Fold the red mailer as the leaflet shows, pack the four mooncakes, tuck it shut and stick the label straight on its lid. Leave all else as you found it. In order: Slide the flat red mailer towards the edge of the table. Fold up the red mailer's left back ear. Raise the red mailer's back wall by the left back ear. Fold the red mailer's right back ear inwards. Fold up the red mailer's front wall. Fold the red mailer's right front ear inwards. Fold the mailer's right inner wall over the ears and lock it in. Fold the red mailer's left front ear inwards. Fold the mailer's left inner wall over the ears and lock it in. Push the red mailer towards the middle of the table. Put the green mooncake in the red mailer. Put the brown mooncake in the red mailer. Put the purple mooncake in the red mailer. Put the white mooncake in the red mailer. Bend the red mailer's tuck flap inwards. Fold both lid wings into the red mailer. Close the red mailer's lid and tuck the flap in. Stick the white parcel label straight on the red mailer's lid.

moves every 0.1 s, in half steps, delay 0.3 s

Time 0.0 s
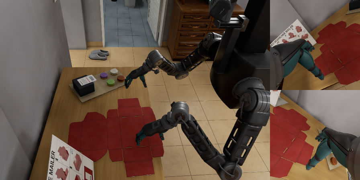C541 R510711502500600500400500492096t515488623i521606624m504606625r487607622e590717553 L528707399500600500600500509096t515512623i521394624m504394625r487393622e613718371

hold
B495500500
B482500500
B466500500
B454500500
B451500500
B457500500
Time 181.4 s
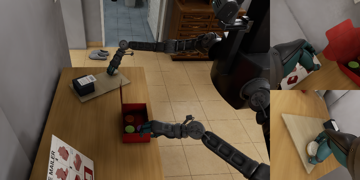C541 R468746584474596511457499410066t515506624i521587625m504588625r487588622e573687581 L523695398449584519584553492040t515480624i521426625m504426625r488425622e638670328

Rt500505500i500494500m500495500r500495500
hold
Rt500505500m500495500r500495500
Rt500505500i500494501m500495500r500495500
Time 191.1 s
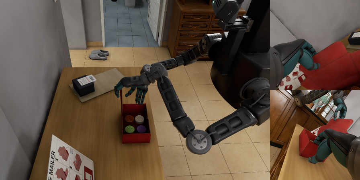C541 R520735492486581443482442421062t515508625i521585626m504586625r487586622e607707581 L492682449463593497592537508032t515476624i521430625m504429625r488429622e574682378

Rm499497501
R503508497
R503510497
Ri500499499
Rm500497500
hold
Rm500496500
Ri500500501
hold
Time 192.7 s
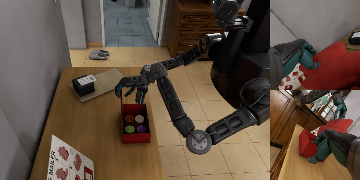C541 R520735492486581443482441421062t515508625i521585625m504586625r487586622e607708581 L492682449463593497592537508023t515472624i521434625m504434626r488434622e574682378

Lt500496500i500504500m500506500r500506500
Lt500496500i500504500m500505500r500505500
Ri499500500m500495501 Lt500496500i500504500m500505500r500506500
Lt500496500i500504500m500506500r500506500
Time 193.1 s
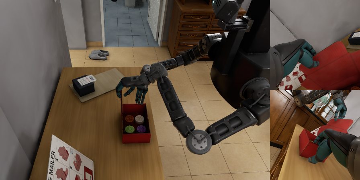C541 R520735492486581443482441421062t515508625i521585625m504586625r487586622e607708580 L492682449463593497592537508011t515467624i521439625m504443625r488441622e574682378

Rm500494501 Lt500496500i500504500r500506500
Lt500499500i500504500r500501499
Lt500501500i500505500m500500499r500500499
Ri501500500 Li500505500
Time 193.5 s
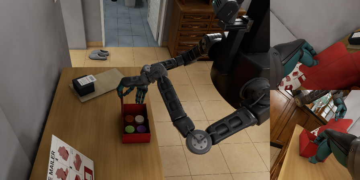C541 R520735492486581443482441421062t515508625i520585625m504586625r487586622e607708580 L492682449463593497592537508004t515464625i521443625m504447626r487446623e574682378

Lt500494498i500501499m500503499r500501500
Lt502480493i499507496m500507497r500502499
Rm499494500 Lt504469486i499514492m501510495r501504498
Lt505466483i499517492m501512494r501506497
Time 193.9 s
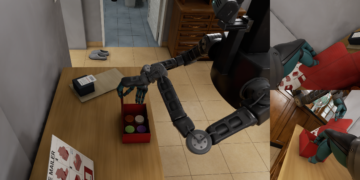C541 R520735492486581443482441421062t515508625i521586625m504586625r487586622e607708580 L492682449463593497593537508001t515464624i521448625m504448626r487446622e574682378

hold
Lt504468484
Lm502512493
hold
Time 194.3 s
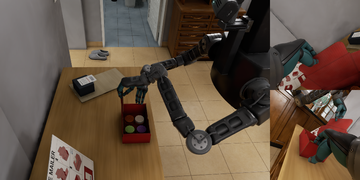C541 R520735492486581443482441421062t515508625i521586625m504586625r487586622e607708580 L492682449463593497593537507000t515461624i521448624m503448626r487446621e574682378

hold
hold
hold
hold
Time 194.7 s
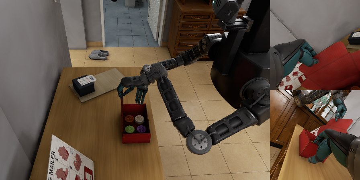C541 R520735492486581443482441421062t515508625i521586625m504586625r487586622e607708580 L492682449463593497593537507000t515461624i521448624m508449626r487447621e574682378

L506500500500500506500
L517502499499500517500i499516492m497513493e511508481
L530506499498498527500e520516473
L534512500498498533500
Rm500493500 L536516501497500534500m497514492
L536524501497500534500
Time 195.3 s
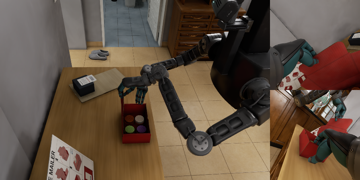C541 R520735492486581443482441421062t515508625i521586625m504586625r487586622e607708580 L494682449456590496589545507000t516461624i521448624m508449626r487447621e576684375

L531530500497498534500
R503510497 L527538499496498533500t505469484m503512493
L524546499496498533500e530528486
L520554498497498531500t505469484m503512494r501505498e529526488
